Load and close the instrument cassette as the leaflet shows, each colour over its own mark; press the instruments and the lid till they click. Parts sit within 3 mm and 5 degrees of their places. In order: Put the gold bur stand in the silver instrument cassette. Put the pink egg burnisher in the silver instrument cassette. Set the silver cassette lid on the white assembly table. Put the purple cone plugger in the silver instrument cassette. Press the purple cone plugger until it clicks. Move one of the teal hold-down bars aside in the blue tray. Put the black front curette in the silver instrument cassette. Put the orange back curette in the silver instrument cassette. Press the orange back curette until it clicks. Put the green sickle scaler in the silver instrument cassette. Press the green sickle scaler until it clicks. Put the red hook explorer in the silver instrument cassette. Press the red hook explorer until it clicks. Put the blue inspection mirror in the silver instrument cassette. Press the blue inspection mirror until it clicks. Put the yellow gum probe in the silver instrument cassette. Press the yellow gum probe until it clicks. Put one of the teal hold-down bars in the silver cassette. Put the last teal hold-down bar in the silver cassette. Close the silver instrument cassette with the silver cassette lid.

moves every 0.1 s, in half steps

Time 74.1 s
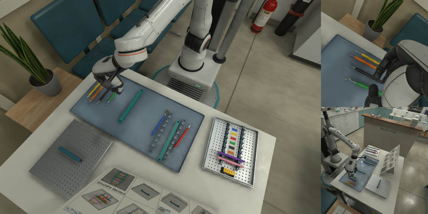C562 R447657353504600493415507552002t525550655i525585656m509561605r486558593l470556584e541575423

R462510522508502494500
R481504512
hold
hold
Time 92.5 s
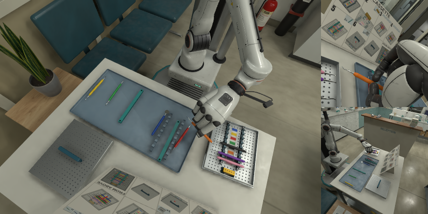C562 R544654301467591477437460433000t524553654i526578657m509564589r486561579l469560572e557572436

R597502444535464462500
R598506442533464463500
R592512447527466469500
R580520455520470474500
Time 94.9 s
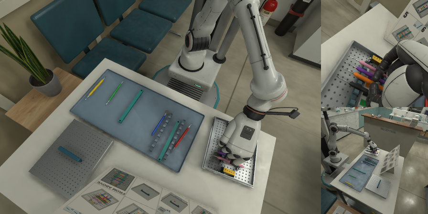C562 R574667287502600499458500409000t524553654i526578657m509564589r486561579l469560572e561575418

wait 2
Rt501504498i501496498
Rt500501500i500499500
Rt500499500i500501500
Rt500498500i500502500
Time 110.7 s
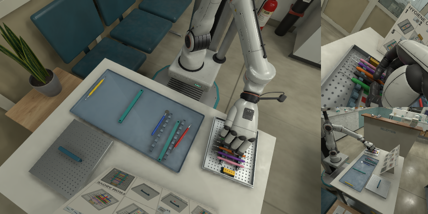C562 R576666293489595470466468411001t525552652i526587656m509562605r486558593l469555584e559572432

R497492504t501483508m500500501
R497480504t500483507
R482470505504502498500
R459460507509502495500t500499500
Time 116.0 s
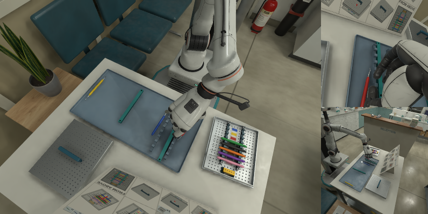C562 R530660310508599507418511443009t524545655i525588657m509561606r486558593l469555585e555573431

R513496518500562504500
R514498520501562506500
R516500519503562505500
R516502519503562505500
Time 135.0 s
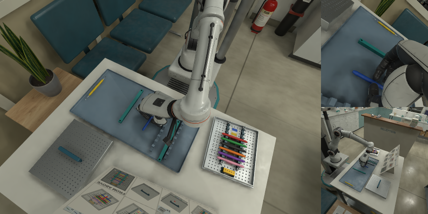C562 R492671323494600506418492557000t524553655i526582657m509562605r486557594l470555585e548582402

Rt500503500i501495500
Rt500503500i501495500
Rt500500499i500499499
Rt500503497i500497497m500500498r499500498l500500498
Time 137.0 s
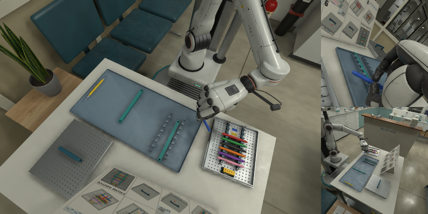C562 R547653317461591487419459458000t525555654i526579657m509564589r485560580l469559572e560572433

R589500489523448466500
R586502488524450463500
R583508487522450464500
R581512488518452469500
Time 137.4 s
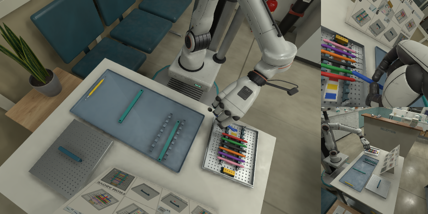C562 R568656314486599495435487425000t525555654i526579657m509564589r485561580l469559572e557572440

R571520489514456475500
R558524491509466482500
R539524494504476487500
R521518498501486493500
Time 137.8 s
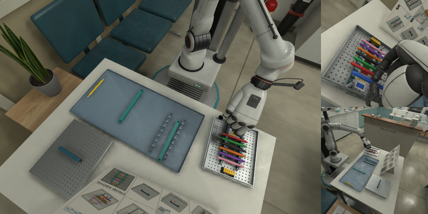C562 R581661313498600502456501410000t525555654i526579657m509564589r485561580l469559572e557572438

R506508499
R500500500498500496500
hold
hold
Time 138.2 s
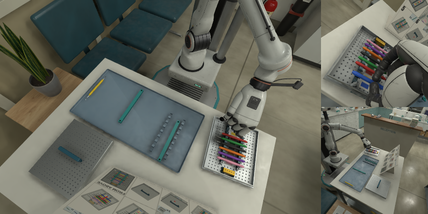C562 R583662313500600502458501409000t525555654i526579657m509564589r485561580l469559572e557572438

hold
hold
R496498500
Rt501506498i502493496r500501499
hold
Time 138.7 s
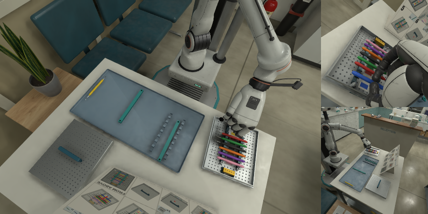C562 R582662312500600501458501409000t525555654i527579657m509564589r486561580l469559572e557572438

hold
R500512500
R500524500499498498500
R500526500
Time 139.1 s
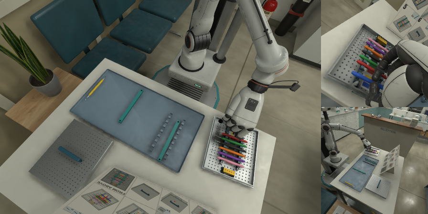C562 R582666312500600501459502409000t525555654i527579657m509564589r486561579l469559572e558572438

R498518501
R499510503
hold
hold
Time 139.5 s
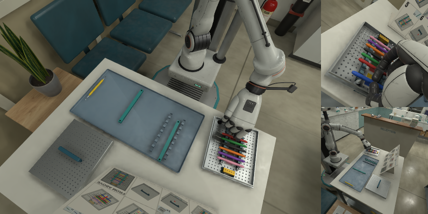C562 R582668312501600501459501409000t525555654i527579657m509564589r486561579l469559572e558572437

hold
R498498501t500503499i500496498
Rt500500499i500499500
Rt500499500i500501500
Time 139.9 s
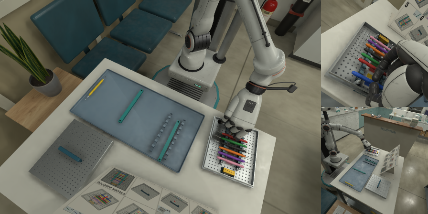C562 R582668312501600501459501409000t525554654i527579657m509564589r486561579l469559572e558572437

Rt500498500i500502500
Rt500498500i500503500
Rt500496500i500504500m500500501r500500501l500500501
Ri499503500m500498507r500499502l500499502
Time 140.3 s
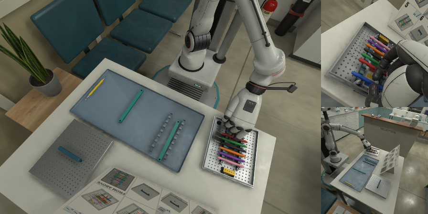C562 R582668312501600501459501409001t525551654i527583657m509564590r486561580l469559573e558572437

Rm500497510r500497508l501497508
Rm500498510r500498505l501498505
Rm500500506r500499503
R499490503r500500503l501500502
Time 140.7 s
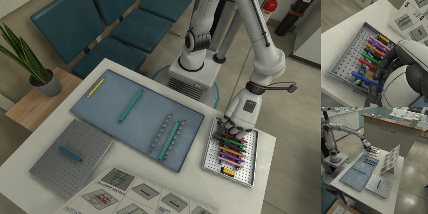C562 R582667312501600501459501409002t525550654i526584657m509561601r486558586l469557578e558572437

R502478504502500499500
R506476508505496497500m500500502r500500503l501499503
R512488514512490496500m500500503r500500503l500500502
R511506512512490496500r500500503l500500502
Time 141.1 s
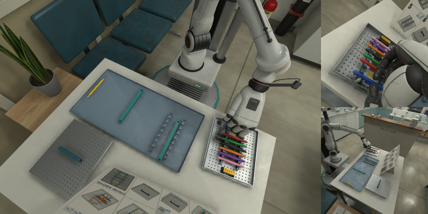C562 R584664314502600507463507407002t525550654i526584657m509561604r486558590l469556582e557572438

R505520506m499500502r500500503l500500503
R501524502r500499502
R499524503
R500526504r500499501
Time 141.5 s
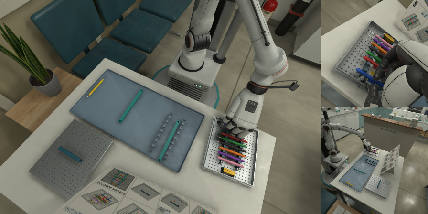C562 R585667314503600507464507407000t525550654i526582653m509561605r486558593l469556584e558572437

Ri499503503l501500500
Ri498504505m500501501
hold
Ri498505506
R500516504i498506507
R499504503
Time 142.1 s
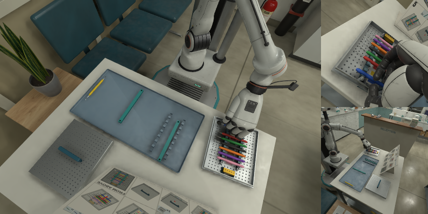C562 R585667314503600506464507407000t525550654i526581654m509562605r486557594l470556584e558572437

R498492501i498507507
R498480501i499507506
R486464503499504503500i499506504m499500500
R463450512496510504500i500500499
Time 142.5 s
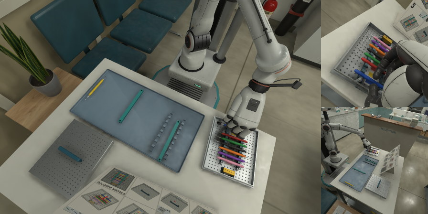C562 R584663314502600507463507407004t525550654i525588661m508562606r486557594l470556584e557572438

R435448526486518512500i501497496
R409458537475528522500i501496496
R395472541465534529500
R391486541462536535500
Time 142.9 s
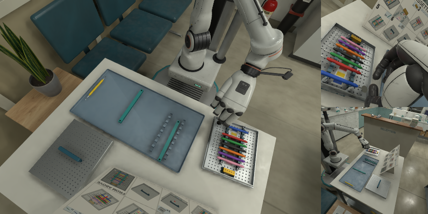C562 R565654320489599490447486417002t525550654i526585657m508562605r486557594l470556584e552573453

R391496541463534537500
R389498542461536538500
R392500539464536536500
R389500538470536533500
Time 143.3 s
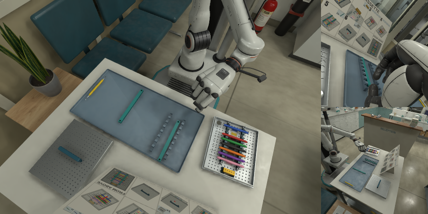C562 R540652328461587470436451441002t525550654i526585657m508562605r486557594l470556584e549574460

R385502538477538530500
R382504537481540525500i501499500
R383504534488540520500
R381502535495540516500
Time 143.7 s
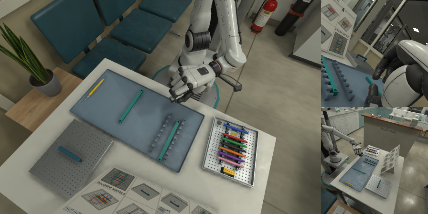C562 R514652336439575473433433467002t525550654i527584657m508562605r486557594l470556584e553573456

R383500534496540511500
R381500535498542505500
R379502536499542498500
R378500534498540492500i499500500m501500500
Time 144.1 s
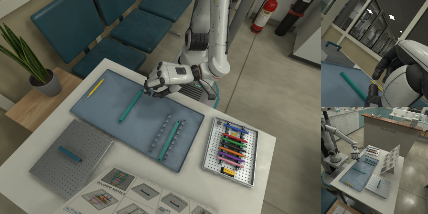C562 R488652344433573491428432489002t525550654i527584657m508562605r486557594l470556584e556572447

R377500535497540486500
R375500536495540478500
R375500536494538470500i499500500
R375498536491538464500
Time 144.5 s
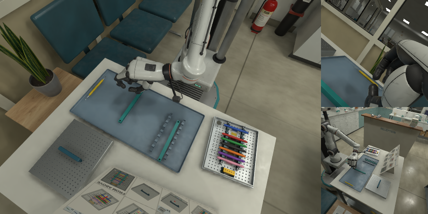C562 R462653353447585506416447513002t525550654i526584657m509562605r486557594l470556584e555572438

R375502536490538462500
R378508537493536463500
R387514534494534470500
R403522529494530479500
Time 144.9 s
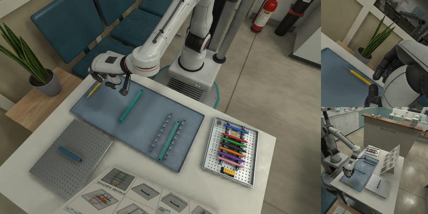C562 R438656361476596512412473540002t525550654i525584657m509562605r486557594l470556584e544574425

R430526522496520488500
R454524514498514496500
R473516509
R489508505
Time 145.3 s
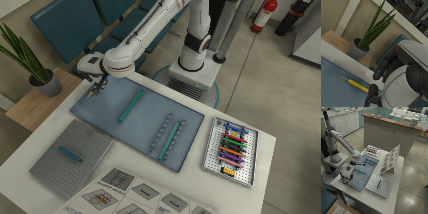C562 R427661364484598512416480550002t525550654i525584657m509562605r486557594l470556584e535578418

R499502503501500502500
hold
hold
hold
R503498501
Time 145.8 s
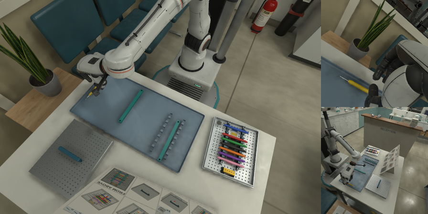C562 R427661364483598513416479550002t525550654i525584657m509562605r486557594l470556584e535578418

hold
R503496501
hold
hold
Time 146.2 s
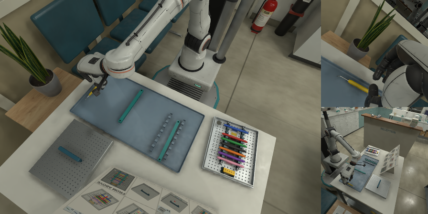C562 R427661364483598513416479550002t525550654i525584657m509562605r486557594l470556584e535578418

hold
R502508504496502496500
R503518505494504492500
R503530505494504492500
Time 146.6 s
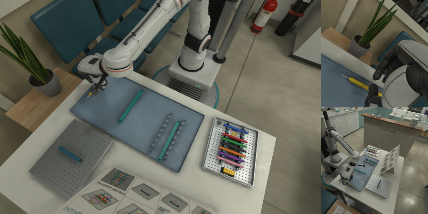C562 R427664364487599510416484552002t525550654i525584657m509562605r486557594l470556584e535578418

R501534502496502496500
R501534502
R501528502
R501514502
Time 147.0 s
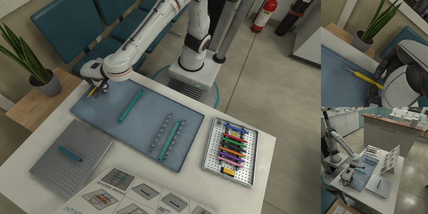C562 R427671364488599509416485553002t525550654i525584657m509562605r486557594l470556584e533579417

hold
hold
R503500501
hold
R503500501
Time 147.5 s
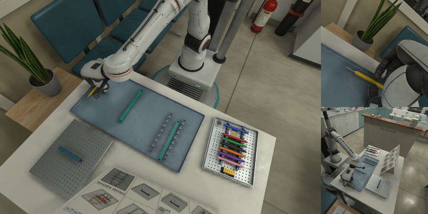C562 R428671364488599509416485553002t525550654i525584657m509562605r486557594l470556584e533578417

R503500501
R504500498
R504498498
R504500500
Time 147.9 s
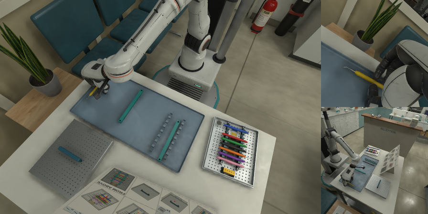C562 R428671364488599509416485553002t525550654i525584657m509562605r486557594l470556584e533579417

R503500501
hold
hold
Rt499501500i500498500
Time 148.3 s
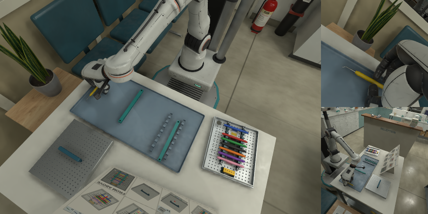C562 R429671364488599509416485553002t525550654i525584657m509562605r486557594l470556584e533578417

Rt500505500i501495500
hold
Rt500504500i500500499
Rt499503500
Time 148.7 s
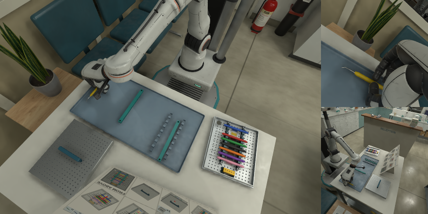C562 R428671364488599509416485553000t525555654i526580657m509561605r486557594l470556584e533578417

Rt499503500
Rt500503500
Rt501499500
Rt501501499i500497499m500500499r500500499l500500499
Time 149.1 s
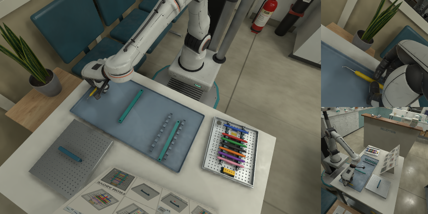C562 R429671364488599509416485553000t524557655i526583656m509562605r486557594l470556584e533578417

Rt501504497i501494498m500500495r500500496l500500496
Rt501506497i501493497l501500496
R501486502m500500495r500500496l501501496
R503470501t501507497m500500496r500500496l501501496
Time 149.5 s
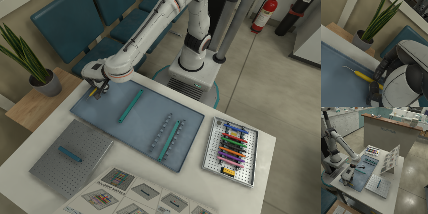C562 R429671364488599509416485553000t525556654i526581656m509562600r486557589l470556580e533578417

R516450496501496502500m500500496r500501496
R537440488502490504500m500500496r500501496l500501497
R568440479505480513500m500500496r500501496l500501497
R595446470506472526500m500500496r499501496l500501497
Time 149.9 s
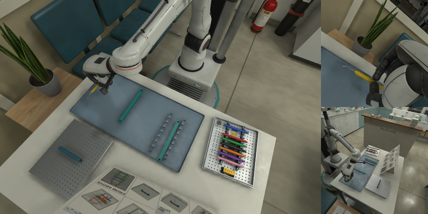C562 R436659361483598509413480546000t525556655i526581656m509562594r486558584l470558576e541575423

R613464463508468534500m500500496r499501496l500501497
R621482459511466539500
R622496459512464541500m500501497r500502498l500501498
R622500458509464540500
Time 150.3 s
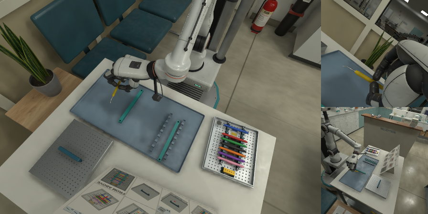C562 R460653352453588508415452521000t525556655i526581656m509562590r486559580l469559573e553572435

R625502459507462537500
R619504460506464530500
R619504460506464521500
R619504460505462513500
